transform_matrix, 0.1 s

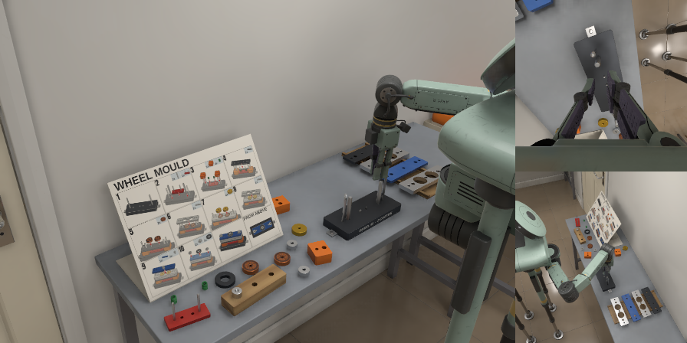R 580 -128 148, 0 0 -100, -97 24 0, 20. Base. Camera -231 863 865, 71 -50 -50, -57 -82 0
matrix: -0.242 -0.970 0.000 0.580 -0.970 0.242 -0.002 -0.128 0.002 -0.001 -1.000 0.148; gripper: 0.020
base: 0.000 0.000 0.000

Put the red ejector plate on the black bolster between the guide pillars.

matrix: -0.018 -1.000 0.001 0.574 -1.000 0.018 -0.002 -0.070 0.002 -0.001 -1.000 0.153; gripper: 0.025
